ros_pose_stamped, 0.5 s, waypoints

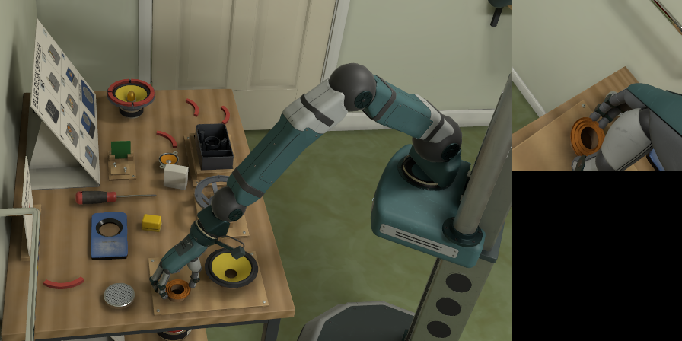R 488 485 26, 0 0 -100, 68 73 0, 52, tips 15 13 125, 24 80 126, 6 79 126. Base. Camera 38 1463 1278, 23 -74 -64, -92 -38 10
pose: {position: {x: 0.4884, y: 0.4853, z: 0.0261}, orientation: {x: -0.366, y: -0.931, z: -0.002, w: 0.000}}
gripper: {position: 0.0522}
thumb: {thumb_x: 0.0152, thumb_y: 0.0126, thumb_z: 0.1247}
index: {index_x: 0.0238, index_y: 0.0802, index_z: 0.1256}
middle: {middle_x: 0.0063, middle_y: 0.0794, middle_z: 0.1259}
base: {forward: 0.0000, left: 0.0000, turn_left: 0.000}

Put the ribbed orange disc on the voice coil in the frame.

pose: {position: {x: 0.4883, y: 0.4851, z: 0.0399}, orientation: {x: -0.367, y: -0.930, z: -0.002, w: -0.001}}
gripper: {position: 0.0352}
thumb: {thumb_x: 0.0154, thumb_y: 0.0275, thumb_z: 0.1223}
index: {index_x: 0.0229, index_y: 0.0737, index_z: 0.1246}
middle: {middle_x: 0.0063, middle_y: 0.0725, middle_z: 0.1233}
base: {forward: 0.0000, left: 0.0000, turn_left: 0.001}
